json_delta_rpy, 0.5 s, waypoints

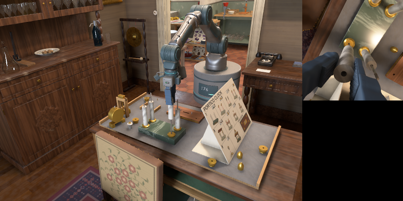R 721 34 255, 0 0 -100, -97 -23 0, 24. Base. Camera 1615 580 796, -71 -54 -45, -58 81 -6

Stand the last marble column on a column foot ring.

{"arm": {"position": {"x": -0.3, "y": 0.1, "z": -76.5}, "rotation": {"roll": 0.3, "pitch": 0.2, "yaw": 0.0}, "grip": 0.00}, "base": {"forward": 0.0, "left": -0.3, "turn_left": 0.0}}
